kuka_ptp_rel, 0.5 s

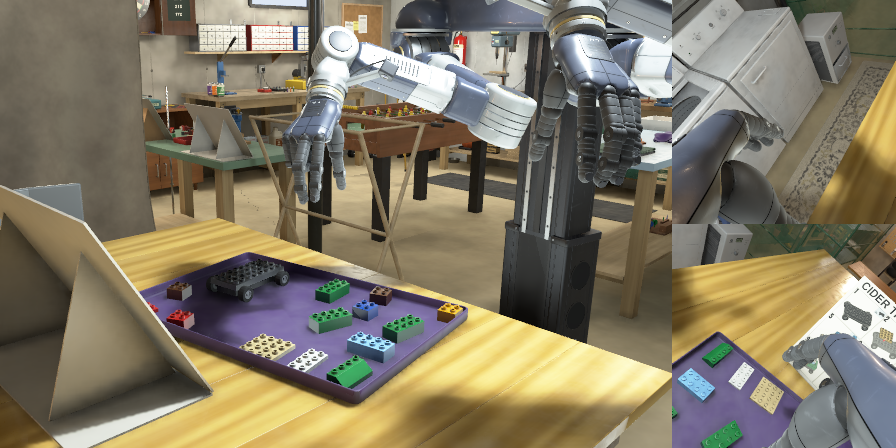R joints -74 76 74 106 -42 -92 -51, 467 27 1202, -3 14 -99, 85 53 5, 96, tips 15 -12 123, 24 105 124, 6 106 125, -10 40 66, -21 39 60. L joints 82 97 -64 116 69 -108 96, 406 403 1298, 15 -7 -99, -39 -92 1, 96, tips 15 12 123, 21 -106 124, 4 -106 125, -13 -107 122, -28 -104 102. Torso joints 751. Base. Camera 1008 854 1426, -54 -80 -27, -83 56 1

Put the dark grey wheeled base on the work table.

R: PTP_REL {A1 7.82, A2 -5.30, A3 -10.75, A4 -0.01, A5 1.02, A6 -1.74, A7 14.24}
L: PTP_REL {A1 0.07, A2 -0.05, A3 -0.03, A4 -0.06, A5 -0.04, A6 0.09, A7 -0.12}
